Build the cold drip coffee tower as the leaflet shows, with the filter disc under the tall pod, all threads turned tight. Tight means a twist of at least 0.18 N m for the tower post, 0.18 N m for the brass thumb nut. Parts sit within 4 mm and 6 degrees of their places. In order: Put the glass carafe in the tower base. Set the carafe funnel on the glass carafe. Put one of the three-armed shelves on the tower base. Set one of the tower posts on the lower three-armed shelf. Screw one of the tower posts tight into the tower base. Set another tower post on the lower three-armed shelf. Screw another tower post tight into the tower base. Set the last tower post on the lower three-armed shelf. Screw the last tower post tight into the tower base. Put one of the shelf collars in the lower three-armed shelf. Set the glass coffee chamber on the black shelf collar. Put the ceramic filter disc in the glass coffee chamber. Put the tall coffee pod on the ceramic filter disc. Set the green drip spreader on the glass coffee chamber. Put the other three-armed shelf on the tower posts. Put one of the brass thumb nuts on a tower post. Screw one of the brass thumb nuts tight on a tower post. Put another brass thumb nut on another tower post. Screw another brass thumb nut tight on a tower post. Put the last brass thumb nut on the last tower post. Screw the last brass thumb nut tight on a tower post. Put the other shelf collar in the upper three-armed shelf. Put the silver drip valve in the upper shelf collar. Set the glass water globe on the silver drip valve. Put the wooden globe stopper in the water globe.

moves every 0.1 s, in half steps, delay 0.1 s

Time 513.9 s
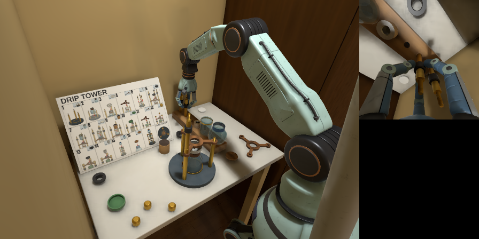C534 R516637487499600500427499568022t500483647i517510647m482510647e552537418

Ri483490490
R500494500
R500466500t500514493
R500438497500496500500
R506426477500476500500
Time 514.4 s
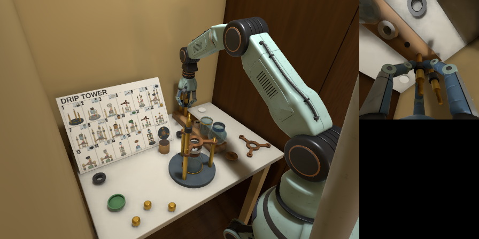C534 R516634487499600500427499568019t500484646i516509646m483510646e553536417

R514426453500454500500
R517436431500434500500
R521448419500420500500
R523456413500414497500
R524460411500412497500
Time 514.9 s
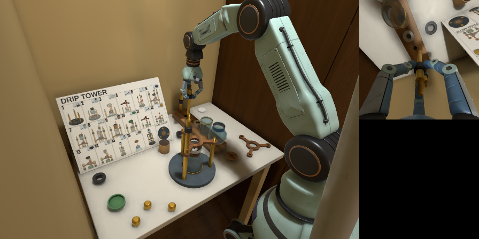C534 R519616474499600501404498527019t500484646i516509646m484510646e558519403

R523462413498414499500
R524462411498412499500
R524462411498412499500
R524462411498412499500
R524464411498412499500
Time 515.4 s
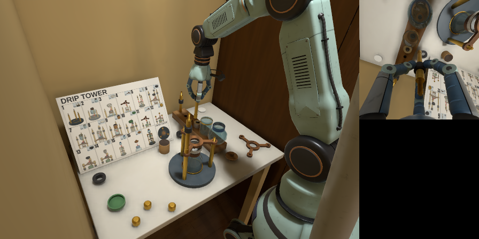C534 R526606450499600501415500447019t500484646i516509646m484510646e567504382

R522464410498412499500
R524464411498412499500
R524464411498412499500
R523466413498414499500
R523468413498414499500
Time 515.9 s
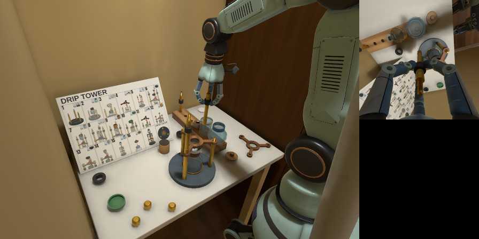C534 R533595423499600501491501400019t500484646i516509646m484510646e583496357

R523476416498418499500
R520486424498426499500
R513504448498450499500
R506520475498476499500i483489490
R500518493498490499500
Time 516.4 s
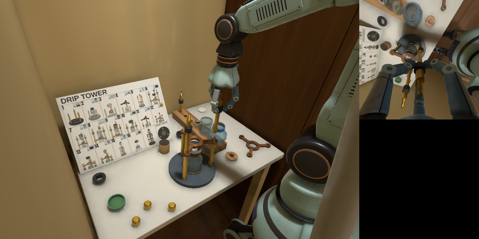C534 R539591404499600501549501413019t500484646i516509646m484510646e594495346

hold
hold
hold
hold
hold
R500502500
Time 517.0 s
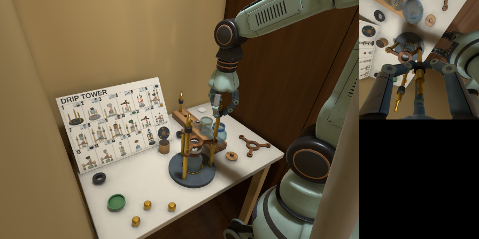C534 R539594403500600500553500415019t500484646i516509646m484510646e594495347

R500504500
R498506499
R498508499
R500510500
R500512500
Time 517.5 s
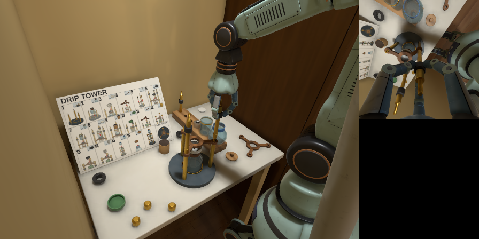C534 R538595403500600500553500415019t500484646i516509646m484510646e593495347

R500512500
R500510500
R500508500
R500508500
R500500500
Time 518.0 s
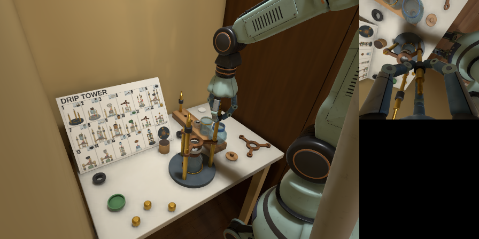C534 R538598404500600500553500415019t500484646i516509646m484509646e592495349

hold
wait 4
R501498498500508500500
R501498498499548502500i484490491m517491491
R500500500499588502500t500513494
R503500500499604502500
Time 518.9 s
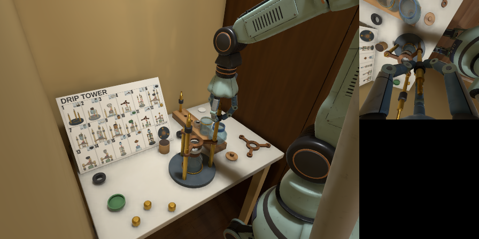C534 R539598404499600500538500408019t500484646i517508646m484510646e592495348

R503498500498608499500i484492491m515490491
R501500498498610499500i484492492
R501500498498612499500
R501500498500610500500i484492492m514490492
R501500498500610500500
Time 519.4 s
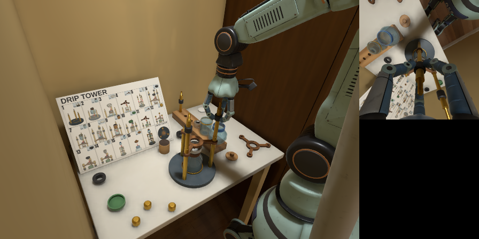C534 R539598404499600500441499419020t500484646i517508646m484510646e592495348

R501500498498610499500
R501500498498612499500
R501500498500612500500
R501500498500610500500
R501500498498610499500
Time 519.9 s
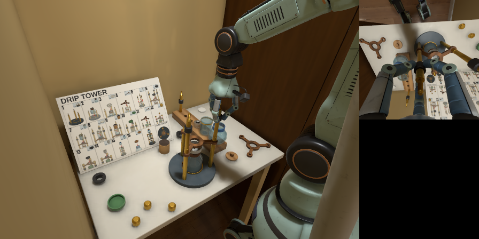C534 R539598403499600500401499511020t500484646i517509646m484510646e593495348

R500500497498612499500
R500500497500612500500
R501500498500612500500
R500500500500610500500
R498500499500610500500
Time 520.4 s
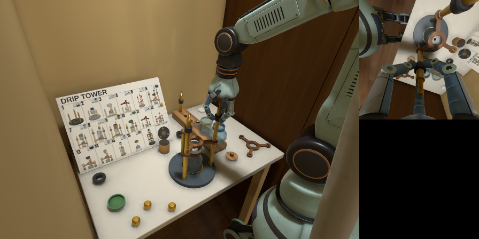C534 R539598403499600500459500591020t500484646i517509646m484510646e593495348

R498500499500610500500
R500500500500612500500
R500500500498610499500t500512494i483493491m514489491
R500500500497610500500
R500500500500608500500
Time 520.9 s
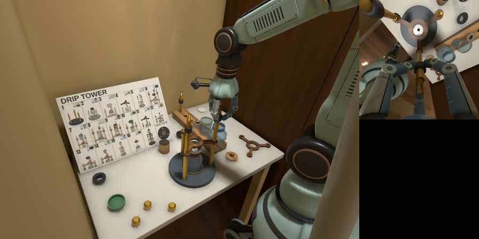C534 R539598403499600500560501580020t500484646i517509646m484510646e593495348

R500500500501610498500
R500500500500610500500
R500500500500612500500
R500500500498610499500
R500500500498602499500i484493492m513489492
